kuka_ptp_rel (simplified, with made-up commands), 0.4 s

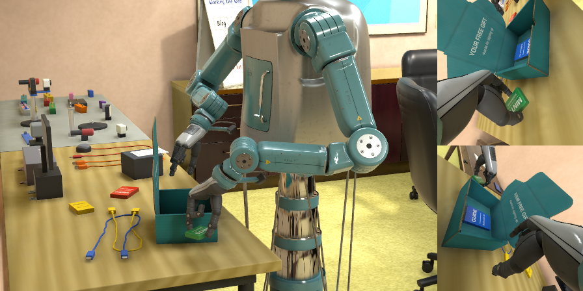R joints 30 44 -80 132 -10 -65 50, 324 -81 900, 27 -1 -96, 76 62 20, 51, tips 16 2 125, 15 91 126, 6 44 74. L joints -10 31 -7 116 40 -56 -46, 371 254 844, 24 17 -96, -56 83 0, 27, tips 15 -18 124, 15 -73 125, 6 -45 64. Torso joints 396. Base. Camera 802 1771 1416, -30 -93 -23, -95 31 -2

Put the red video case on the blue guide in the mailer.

R: PTP_REL {A1 -7.30, A2 11.40, A3 4.42, A4 3.08, A5 -6.45, A6 4.25, A7 17.87}
R: GRIP(50.8)
L: GRIP(11.1)
L: SET_thumb({thumb_x 0.7, thumb_y -5.0, thumb_z -1.1})
L: SET_index({index_x 0.9, index_y 4.8, index_z -1.1})
